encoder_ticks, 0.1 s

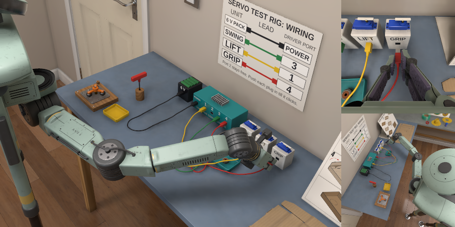R joints 74 87 -75 56 -77 64 -35, 847 -447 56, 67 15 -73, 22 -97 1, 13. Torso joints 587. Base. Camera 137 -1165 1013, 35 70 -62, 90 -44 0
2889,3040,1190,2690,1169,2776,1647,13,587,0,0,2048

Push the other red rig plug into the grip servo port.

2885,3040,1190,2687,1169,2773,1650,0,587,0,0,2048
